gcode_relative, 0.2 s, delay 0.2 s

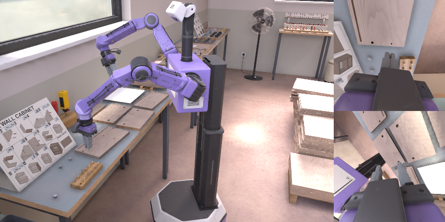R 455 -272 1082, -27 37 -89, 52 -72 -46, 44. L 596 235 879, 0 1 -100, -75 66 0, 5. Base. Camera 434 1553 1663, -16 -89 -42, -99 17 1

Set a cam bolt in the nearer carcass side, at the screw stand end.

T1 G91 G1 X-0.1 Y-0.3 Z0.5 A0.0 B0.0 C0.0 S44.1
T2 G91 G1 X-0.5 Y-0.7 Z-0.9 A0.0 B0.0 C0.4 S0.0
